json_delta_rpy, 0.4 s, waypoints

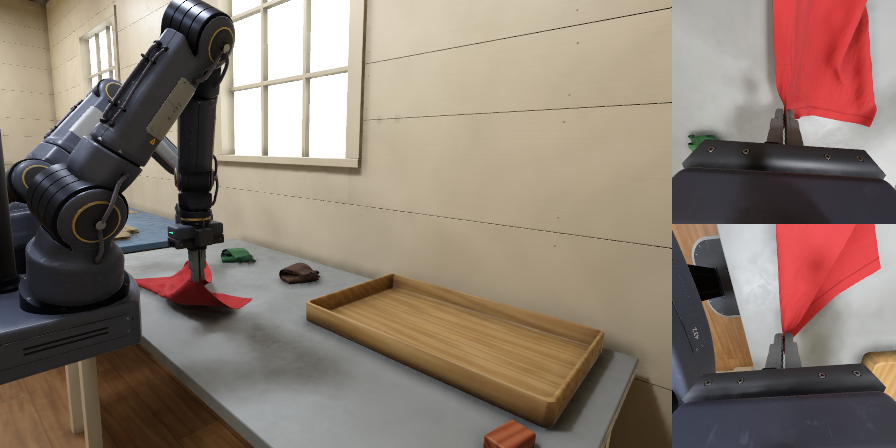R 307 -95 932, 0 0 -100, 100 1 0, 3. L 485 276 897, 0 0 -100, -94 35 0, 3. Base. Camera -101 -921 1208, 71 68 -17, 70 -72 3

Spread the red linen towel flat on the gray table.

{"right": {"position": {"x": -7.6, "y": 4.9, "z": 64.1}, "rotation": {"roll": 0.1, "pitch": 0.1, "yaw": 0.0}, "grip": 0.00}, "left": {"position": {"x": -56.9, "y": 20.3, "z": 96.1}, "rotation": {"roll": 0.0, "pitch": -0.2, "yaw": 6.7}, "grip": 0.03}}
